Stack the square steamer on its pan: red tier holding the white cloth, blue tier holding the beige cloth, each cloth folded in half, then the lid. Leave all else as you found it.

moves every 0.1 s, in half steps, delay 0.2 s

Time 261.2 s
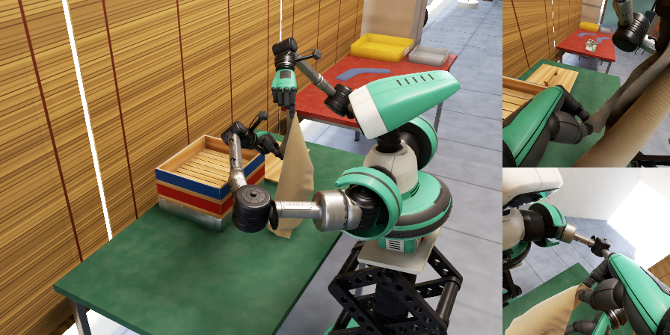C531 R527661605506596474490475404000t513540625i517552626m507545563r490543556l478542551e577677669 L520700613570571498497500400000t511460624i518451625m506455563r490458557l478459551e496681508

Lr499499499
hold
R500500500500502500500 L501498498
R501498504500508500500 L499492496500496500500r500499500
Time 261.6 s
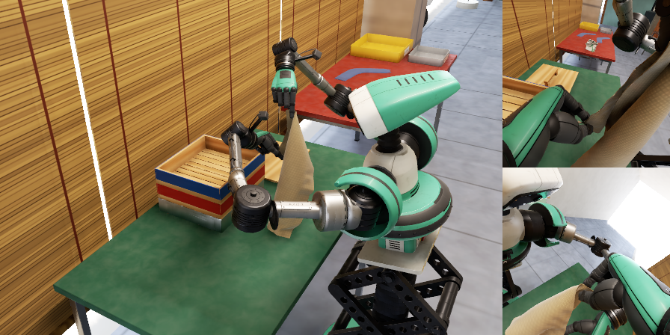C531 R527661605506596474490475404000t513540625i517552626m507545563r490543556l478542551e577677669 L520700613570571498497500400000t511460624i518451625m506455563r490458556l478458551e496681508

R502496509500514500500 L496486493501492502500
R504494514498520501500 L493480490503488505500
R505492518498524501500 L491476487503486505500
R504492522498528501500 L490472485503484505500
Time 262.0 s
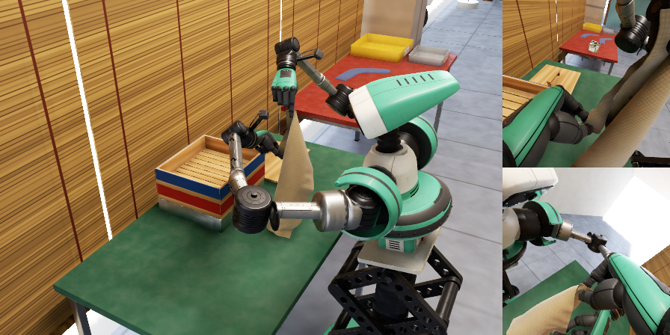C531 R527660607503596473480474405000t513540625i517552626m507545563r490543556l478542551e580677672 L519697612569572502502501400000t511460624i518451625m506455563r490457556l478458551e497680505

R504490524498530501500 L490470485505484505500
R504492524498530499500 L490470485505484505500
R504492522498530499500 L490472485503482505500
R504492522498532501500 L488470484503482505500
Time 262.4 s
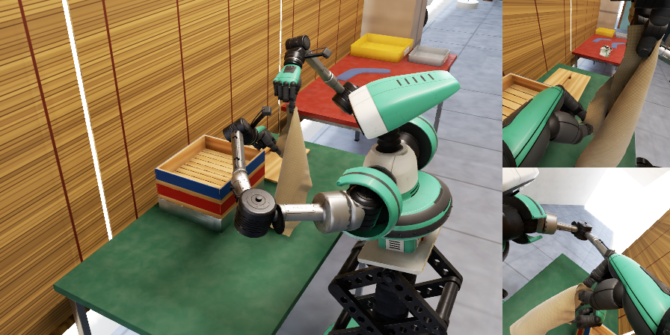C531 R528658612497596471461473412000t513540625i517552626m507545563r490543556l478542551e587678677 L517692609565575513514504401000t511460624i518451625m506455563r490457556l478458551e499678498

R504490522498532501500e542492520 L488470484504482507500
R504490522498530501500 L490472485502484507500
R504492522498530501500 L490472485503484505500
R504492524498530499500 L488470484505482505500e518482472
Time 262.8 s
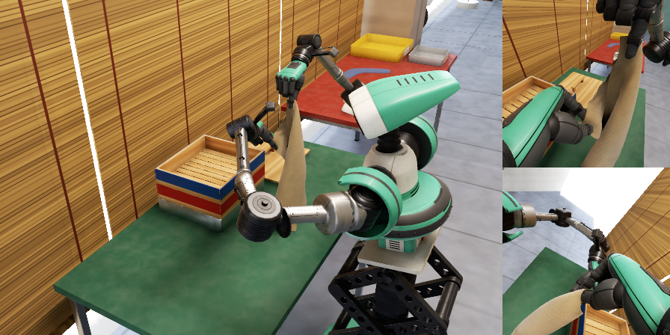C531 R528657616490595471441471424000t513540625i517552626m507545563r490543556l478542551e596677681 L514685606560577523527507404000t511460624i518451625m506455563r490457556l478458551e502676492

R504492522498530499500 L488470484504482507500e519482470
R505492520499532502500 L490470485502482507500e515488477
R502490521499532502500 L492468485502484507500
R503488519498530501500 L493468488502484507500
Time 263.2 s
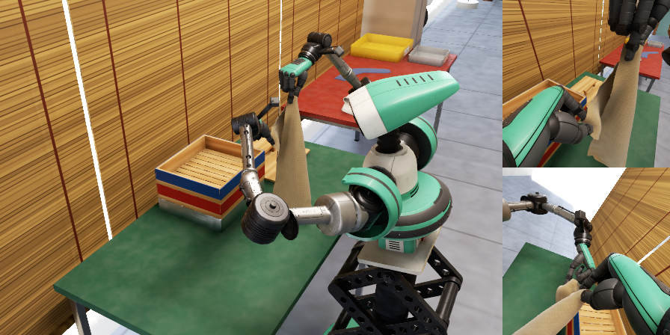C531 R529655621483595473426470441000t513540625i517552626m507545563r490543556l478542551e603676684 L511679603552579532539511409000t511460624i518451625m506455563r490457556l478458551e506673486

R502490517498530501500 L491466489502482509500
R498488516499532502500 L492464492501480511500
R498486516499532502500 L492462492499480510500
R498484514499530502500 L493462494499482512500
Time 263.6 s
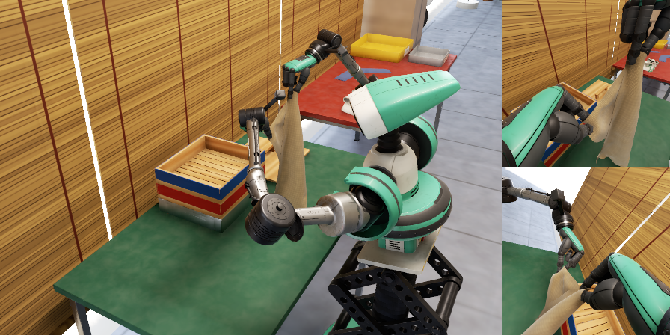C531 R528652626475594477413468463000t512540625i517552626m507545563r490543556l478542551e609674685 L509671601541582541552516416000t511460624i518451625m506455563r490457556l478458551e508670483

R499484512499530502500e517480498 L493460494498482514500
R496484513498530501500e515480498 L493460496499480512500
R496484513497532503500e511482497 L495460496499480512500
R497486512499532504500e505482495 L495460495498480514500
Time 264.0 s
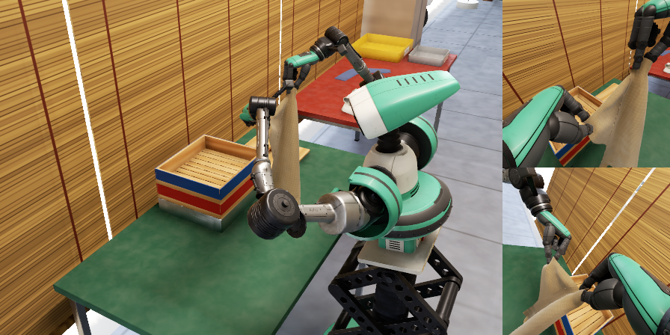C531 R528650629470594482408467481000t512540625i517552626m507545563r490543556l478542551e612670684 L507663600529585544561520423000t511460624i518451625m506455563r490457556l478458551e510665483

R497484512499530502500e504480495 L493460494498480514500
R497482512499530502500 L493458496501480513500
R497484512499532502500 L495460496501482513500
R494486513499532502500 L495460496499482512500
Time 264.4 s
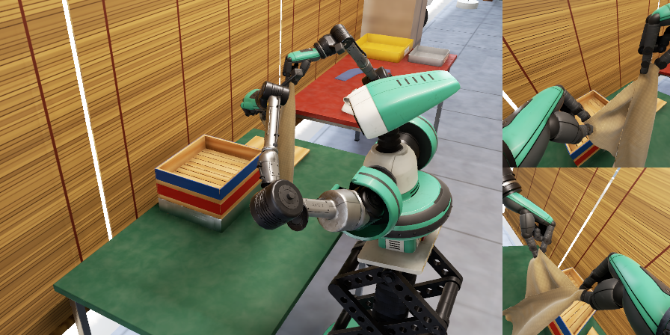C531 R527646632465593488406465503000t512540625i517552626m507545563r490543556l478542551e613665683 L505655599514587547569526433000t511460624i518451625m506455563r490457556l478458551e512660484

R494484513499530502500 L493460496498480514500
R494480513499530504500 L490456497498480514500
R490472514499528504500 L488448499499482512500e514464518
R483458518499522504500 L482440505501484511500e514462523
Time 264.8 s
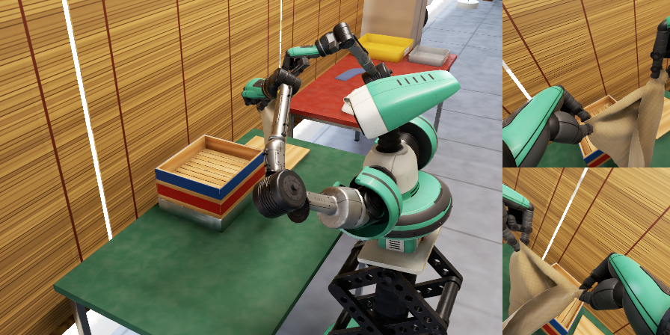C531 R525643635461592496410463525000t512540625i517552626m507545563r490543556l478542551e611660681 L503646598498588547576532443000t511460624i518451625m506455563r490457556l478458551e513654487

R478448521501516504500 L475434510501488511500e511466528
R476442520501510502500 L470434512502494507500e506472531
R474442520501506502500 L470438512503496505500e504476530
R474442518503502505500 L472440513e504478530
